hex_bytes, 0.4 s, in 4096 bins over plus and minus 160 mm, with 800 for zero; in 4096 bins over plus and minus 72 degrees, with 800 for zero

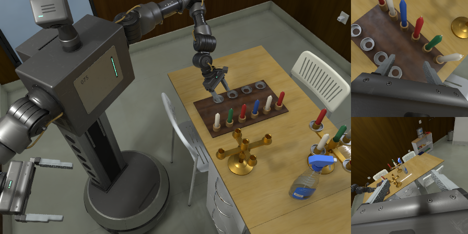R -297 616 283, 95 30 3, -2 16 -99, 110. L 170 1070 980, 48 84 -25, -57 8 -81, 74. Camera 1195, -5 78 62, 100 6 0

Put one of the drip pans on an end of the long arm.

8008007FF80080080000051A64792F88E88969D52B
